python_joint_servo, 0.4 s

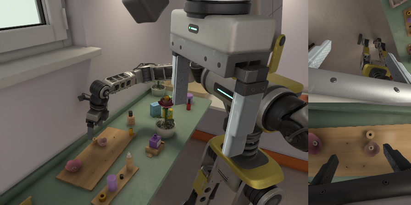R joints 63 55 -64 96 -117 91 68, 500 -326 117, 18 -13 -97, -53 -85 2, 91. L joints -21 145 46 73 138 -111 25, 397 282 517, 0 0 -100, 0 -100 0, 110. Torso joints 465. Base. Camera 536 471 655, -32 -82 -46, -93 36 1
right.servo_j([1.102, 0.958, -1.121, 1.672, -2.047, 1.583, 1.194])
right.gripper.move(0.091)
left.servo_j([-0.359, 2.531, 0.797, 1.276, 2.406, -1.934, 0.436])
left.gripper.move(0.110)
torso.move(0.465)
base.move(0.000, 0.000, 0.000)

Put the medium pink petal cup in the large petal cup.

right.servo_j([1.182, 0.640, -1.168, 1.316, -2.099, 1.531, 1.022])
